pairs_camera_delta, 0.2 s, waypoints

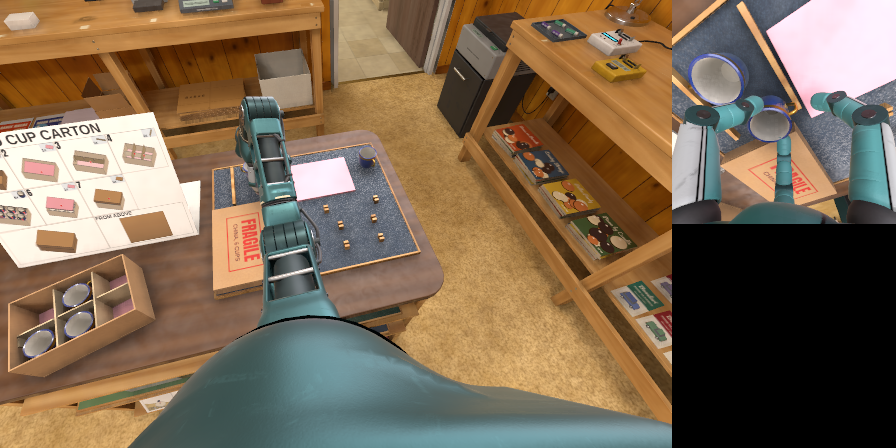R -182 -124 786, 5 54 84, 70 58 -42, 58, tips 0 -34 152, 36 21 152, -32 18 154. Base. Camera 658, 0 -55 -83

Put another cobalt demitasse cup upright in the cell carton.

position x=-10 y=-25 z=-56 rotation rx=+0.1 ry=+0.4 rz=+0.7 grip=-14 thumb thumb_x=+0 thumb_y=+5 thumb_z=-1 index index_x=+0 index_y=+0 index_z=+0 middle middle_x=+5 middle_y=-4 middle_z=-1 | base forward=+0 left=+0 turn_left=+0.0
